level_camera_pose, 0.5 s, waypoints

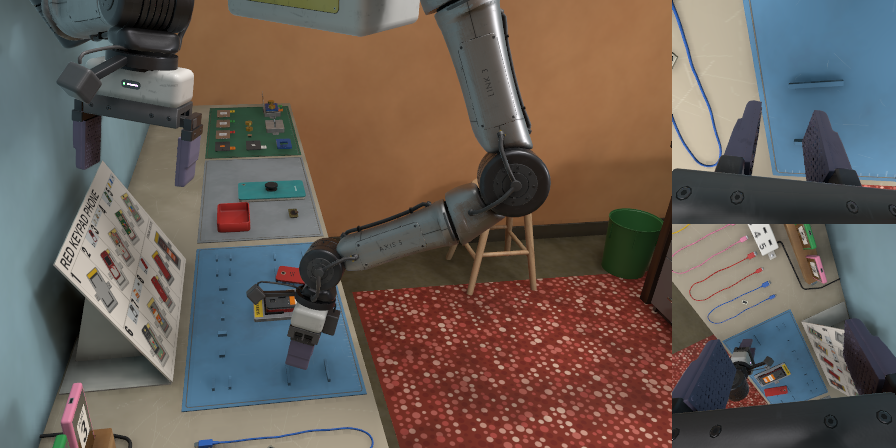R -207 254 600, -14 98 -14, -99 -13 9, 94. L -48 702 823, -23 96 -17, 13 21 97, 38. Base. Camera 771, 1 48 88, 100 -2 0
R448564400486598486401487509094 L488675456477596483513521597038 B500500500

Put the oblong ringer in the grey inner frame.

L480680422492596474565525572038
